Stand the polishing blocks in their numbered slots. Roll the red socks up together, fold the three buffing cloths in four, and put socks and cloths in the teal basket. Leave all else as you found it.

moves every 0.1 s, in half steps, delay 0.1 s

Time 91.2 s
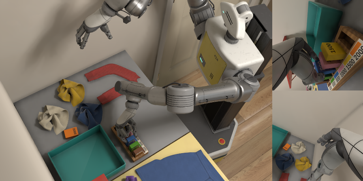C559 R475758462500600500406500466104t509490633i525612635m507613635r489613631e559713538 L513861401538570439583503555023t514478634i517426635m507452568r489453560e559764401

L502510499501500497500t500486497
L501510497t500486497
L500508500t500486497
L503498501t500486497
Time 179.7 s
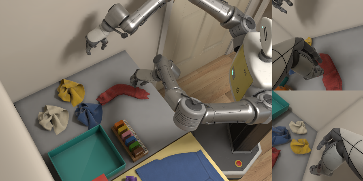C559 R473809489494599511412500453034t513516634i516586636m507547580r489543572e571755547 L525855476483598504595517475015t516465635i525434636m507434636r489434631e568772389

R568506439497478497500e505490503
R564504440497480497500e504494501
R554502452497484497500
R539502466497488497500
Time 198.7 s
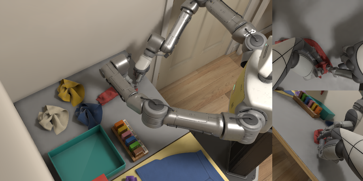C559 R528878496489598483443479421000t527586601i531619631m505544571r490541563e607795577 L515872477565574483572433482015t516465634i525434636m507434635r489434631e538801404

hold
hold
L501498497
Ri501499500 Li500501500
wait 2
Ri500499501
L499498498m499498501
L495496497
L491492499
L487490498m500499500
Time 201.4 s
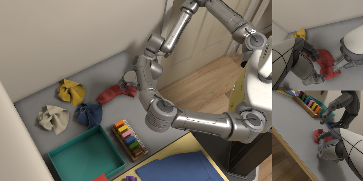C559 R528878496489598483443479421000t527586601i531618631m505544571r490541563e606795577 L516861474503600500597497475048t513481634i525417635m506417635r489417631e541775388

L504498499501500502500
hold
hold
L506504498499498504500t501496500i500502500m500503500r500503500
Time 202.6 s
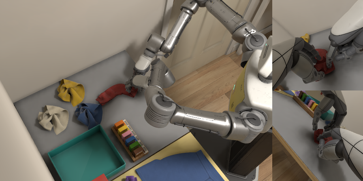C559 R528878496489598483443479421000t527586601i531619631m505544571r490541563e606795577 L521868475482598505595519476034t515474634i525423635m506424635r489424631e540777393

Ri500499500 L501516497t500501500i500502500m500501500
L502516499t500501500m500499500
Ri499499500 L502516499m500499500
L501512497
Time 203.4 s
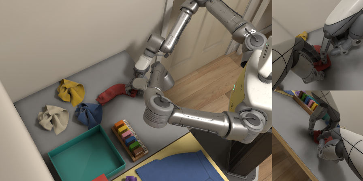C559 R528878496489598483443479421000t527586601i531619631m505544571r490541563e606795577 L521874475482598505595519476033t515474634i525425635m506425635r489424631e540781395

hold
hold
hold
R504496501
R506492504
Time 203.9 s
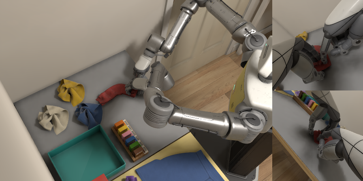C559 R528878496489598483443479421000t527586601i531619631m505544571r490541563e606795577 L521874475482598505595519476033t515474634i525425635m506425635r489424631e540781395

R504486507503500501500
R505482509
R506482511501498502500i500501500
R506480513i500501500
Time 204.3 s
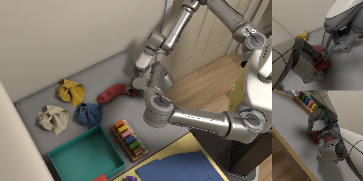C559 R529876498488598484443480420000t527586601i531618631m505544571r490541563e608792578 L521874475482598505595519476033t515474634i525425635m506425635r489424631e540781395

R508480516
R509478520e509480503
R508478525
R507480527
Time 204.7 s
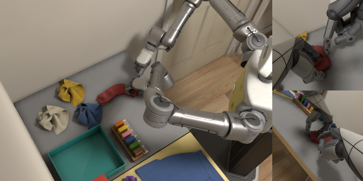C559 R530872503487598483444479420000t527586601i531619631m505544571r490541563e610785578 L521874475482598505595519476033t515474634i525425635m506425635r489424631e540781395

R507484521
R507488515
R504492507
hold
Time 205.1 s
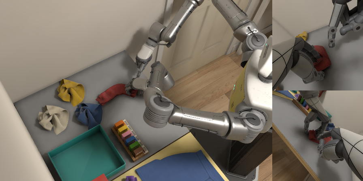C559 R531869507488598483444479420000t527586601i531619631m505544571r490541563e614785581 L521874475482598505595519476033t515474634i525425635m506425635r489424631e540781395

hold
hold
L499500498t500499500i500501500m500501500r500503500
L500500500501500502500t500495499i500503499m500502499r500506500
L500500500t500498500i500502500m500502500r500502500
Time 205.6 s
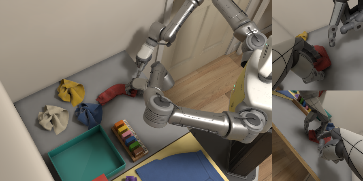C559 R531869508488598483444479420000t527586601i531619631m505544571r490541563e614785581 L521874475482598505595519476032t515473634i525425635m506425635r489426631e540781395

L499500498501500502500t500498500m500501500r500503500
L497500499501500504500t500502501r500499500
Lt500498500i500503500m500503500r500501500
L499500498501500504500i500502500m500501500r500503500
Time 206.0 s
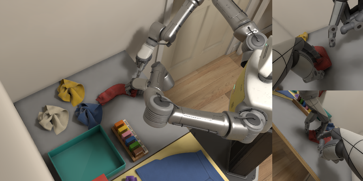C559 R531869507488598483444479420000t527586601i531619631m505544571r490541563e614785581 L520874475480598505595521476029t515471634i525427635m506427635r489428631e539782395

L497500499t500493498i500504499m500502499r500505500
L497500499499500504500t500492498i500504499m500502499
Lt500494499
L497498499498500494500t500497500
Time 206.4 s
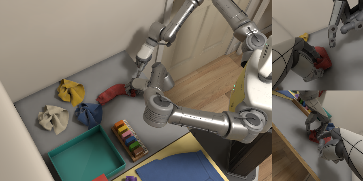C559 R531869507488598483444479420000t527586601i531619631m505544571r490541563e614785581 L519875475478597505594523476018t516464632i525431635m506430634r489433632e539782395

L496494499497500484500t499498500i500502500r500501500
L494492500495500479500t499498500m500501501r500502500
L494494500494500477500t499498500i500502500m500502501
L494494500495500474500t500497499i500502499m500502500r500502500
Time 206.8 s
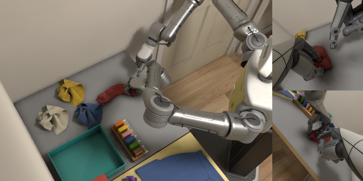C559 R531869507488598483444479420000t527586601i531619631m505544571r490541563e614785581 L519874475488599502596512476014t517462633i525433635m506431635r489434632e540781394

L494494500495500472500t500497499i500503499m500503499r500502500
L492494501494500470500t500497500r500502500
L492494501494500470500t499498500m500501500
L492494501494500468500
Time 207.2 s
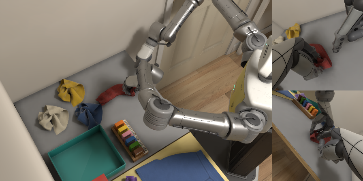C559 R531869507488598483444479420000t527586601i531619631m505544571r490541563e614785581 L518873475508600497597491476009t517460633i525435634m506434634r489436632e539781392

L494496500494500468500t499498499i499502500m500501500r500501500
L494498500491500467500t499498499
L492496501491500467500t499498499r500501500
L492496501493500466500t499498500m500501500r500501500
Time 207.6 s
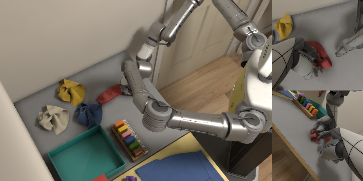C559 R531869507488598483444479420000t527586601i531619631m505544571r490541563e614785581 L517872476531595491592468477008t517460632i524436634m506435634r489437632e539785392

L493498498493500466500t499498500
L494498500493500466500t499498500
L494498500493500466500t500497499i500502500m500501500r500501500
L494498500494500468500t500497499
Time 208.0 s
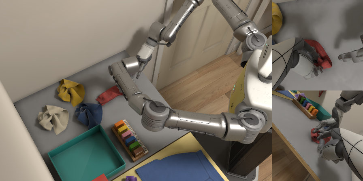C559 R531869507488598483444479420000t527586601i531619631m505544571r490541563e614785581 L516872476553584486581446480007t517459633i524436634m506435634r489438632e538792396

L496500499492500471500t500498499r500501500
L497500499496500482500t499500500i500501500r500501500
Lt499501500
L501496497500500500500t499502501i500500501m500500501
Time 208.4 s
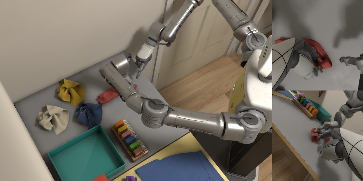C559 R531869508488598483444479420000t527586601i531619631m505544571r490541563e614785581 L515871476566573483571432482007t517460633i524437635m506436634r489439632e538799402

hold
Lr500501500
Lm500501500r500502500
L501498497501500502500
L501496497502500512500r500499500
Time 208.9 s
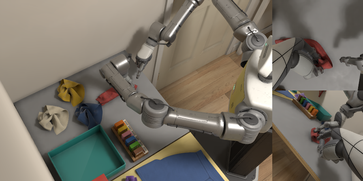C559 R531869508488598483444479420000t527586601i531619631m505544571r490541563e614785581 L515871476566573483571432482009t517462634i524437636m506436635r489441632e538799403

L503494497506500523500t500501500r500496500
L503492497508500531500i501499500m500499501r500495500
L503492497508500531500r500496500
L503492497508500531500m500499500e502462480
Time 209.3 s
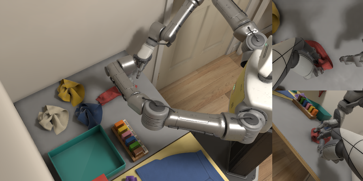C559 R531869507488598483444479420000t527586601i531619631m505544571r490541563e614785581 L515871476553584486581445479011t516463634i525436636m506436636r489437632e538794398

L504494499508500529500
L500494500506500523500
L496496499503500516500
L496496499504500511500
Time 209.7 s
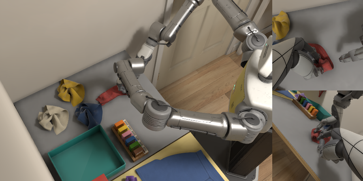C559 R531869508488598483444479420000t527586601i531619631m505544571r490541563e614785581 L514870476536593490590462477011t516463634i525436636m506435635r489435632e538787394

L496496499503500509500m500501500
L496496499504500511500
L496496499502500512500
L496496499502500512500
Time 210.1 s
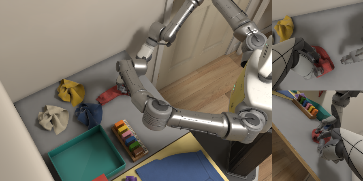C559 R531869507488598483444479420000t527586601i531619631m505544571r490541563e614785581 L513870477529595493592470476011t516463634i525436636m506436635r489435632e539785393

L496496499504500511500
L496498499504500511500
L496498499504500511500
L496498499502500512500
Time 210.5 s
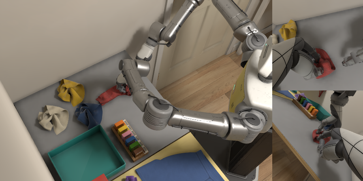C559 R531869507488598483444479420000t527586601i531619631m505544571r490541563e614785581 L511870477521598495595478476011t516463634i525436636m506436635r489435632e539783393

L496496499502500512500
hold
hold
hold
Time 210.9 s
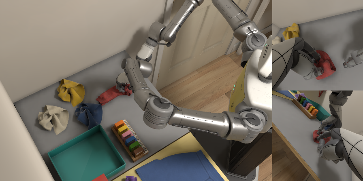C559 R531869507488598483444479420000t527586601i531619631m505544571r490541563e614785581 L510870477515599496596484476011t516463634i525436636m506436635r489435632e539781393

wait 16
L499502498498498488500m500499500
L499504498494498477500
L497504499494500468500
L497504499493500466500t500501501i500499500r500499500
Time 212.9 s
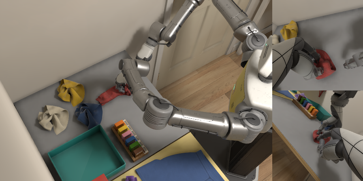C559 R531869507488598483444479420000t527586601i531619631m505544571r490541563e614785581 L510870477523597494594476477011t516463634i525436636m506436635r489435632e539784394

L497504499493500466500
L497504499493500466500t500501500m500499500
L497504499494500468500
L500504500493500473500t500501500r500499500
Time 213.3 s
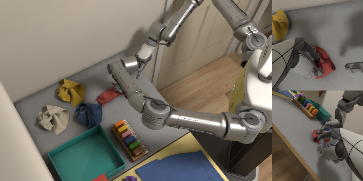C559 R531869507488598483444479420000t527586601i531619631m505544571r490541563e614785581 L510871477543590489587456478013t516464635i525435636m506435635r489435632e538791398

L502502499496500480500t500503500i500498500m500497500r500497500
L504496499499500490500t500502500m500498500r500498500
L505494496499500496500t499504500i500496500m500496500r500496500
L507494496499500496500t500501500i500499500m500499500r500499500
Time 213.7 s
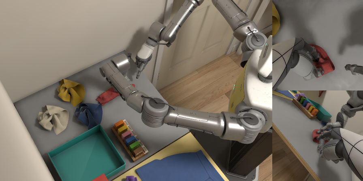C559 R531869508488598483444479420000t527586601i531619631m505544571r490541563e614785581 L510871478558580486578440481017t516466634i525433636m506433635r489432632e538796402

L505496496t499504500i500496500m500496500r500496500
L505496496499500498500t500501500i500499500m500499500r500499500
L505496496499500498500t499504500i500496500m500496500r500496500
L507494496t500501500i500499500m500499500r500499500
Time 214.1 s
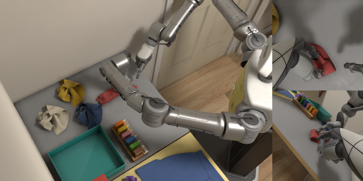C559 R531869508488598483444479420000t527586601i531619631m505544571r490541563e614785581 L511871477560579485576438481024t515469634i525430636m506429635r489429632e538797402

L509496497503500509500t499504500i500496500m500496500r500496500
L511496496505500521500t500501500i500499500m500499500r500499500
L513496496506500525500t499504500i500496500m500496500r500496500
L513496496506500525500t500501500i500499500m500499500r500499500
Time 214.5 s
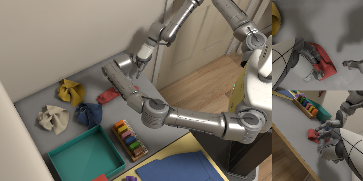C559 R531869508488598483444479420000t527586601i531619631m505544571r490541563e614785581 L512870477555583486580444480030t515472634i525427636m506426635r489426632e538794399

L513500496506500523500t499504500i500496500m500496500r500496500
L511500494505500521500t500501500i500499500m500499500r500500499
L511500494504500520500t499504500i500496500m500497500r500497500
L511498496504500520500t500501500i500499500m500499500r500499500
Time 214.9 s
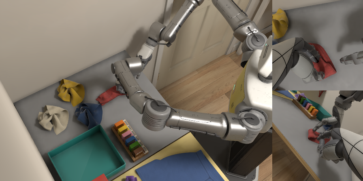C559 R531869508488598483444479420000t527586601i531619631m505544571r490541563e614785581 L514871476540591490588459478036t514475634i525423636m506423635r489423631e538788394

L512500498505500521500t499504500i500496500m500496500r500496500
L509502497506500523500t500501500i500499500m500499500r500499500e504476501
L507502496506500525500t500502500i500498500m500498500r500498500
L505504496507500527500
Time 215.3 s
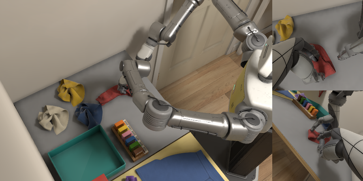C559 R531869507488598483444479420000t527586601i531619631m505544571r490541563e614785581 L515871476526596493594474477042t514478634i525420636m506420635r489420631e539783393

L508506497507500527500
L508506497507500527500
L508506497505500528500
L507504496505500528500t500501500r500499500
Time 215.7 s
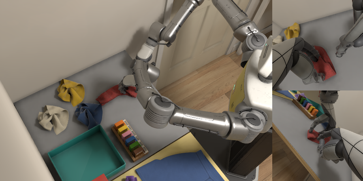C559 R531869507488598483444479420000t527586601i531619631m505544571r490541563e614785581 L515873476507600499597493476043t514479634i525419636m506419636r489419631e540779393

L509506497506500525500
L507506496506500523500
L505504496503500516500
hold
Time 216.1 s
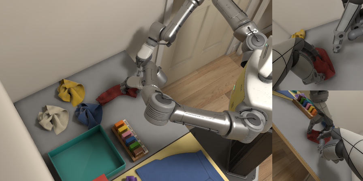C559 R531869507488598483444479420000t527586601i531619631m505544571r490541563e614785581 L516874476489599503596512476044t514479634i525419636m506419636r488418631e540778396

Lt500501500
hold
Lt500502500
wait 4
L499502498497500486500
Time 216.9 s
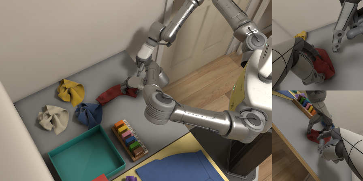C559 R531869507488598483444479420000t527586601i531619631m505544571r490541563e614785581 L516874476486599504596515476044t514479634i525419636m506419636r488418631e540778396

L496498499492500471500t499503501i500498500m500499500r500499500
L494494500492500465500
L496490499494502468500t500503500m500498500r500499500
L502492499496502482500i499498500m500497500r500497500
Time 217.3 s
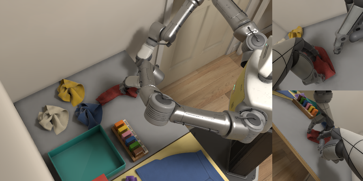C559 R531869508488598483444479420000t527586601i531619631m505544571r490541563e614785581 L516874476501600499597498476048t513482635i525418636m506418636r488418631e540778395

L504494499t500499500i499499500m500499500r500499500
L508498497503500501500t500502500i500496500m500496500r500496500
L508498497503500503500t500501500i500498500m500499500r500499500
L508500497501500504500t499504500i500496500m500496500r500496500
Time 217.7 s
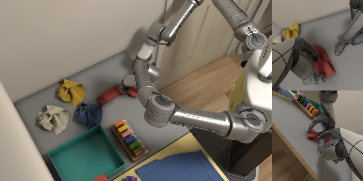C559 R531869508488598483444479420000t527586601i531619631m505544571r490541563e614785581 L516873476509600498596491475051t513483634i525416636m506416636r488415631e540778394

L508498497501500504500t500501500i500499500m500499500r500499500
L507498496501500504500t499504500i500496500m500496500r500496500
L507500496501500504500t499504500i500496500m500496500r500496500
L507504496502500512500
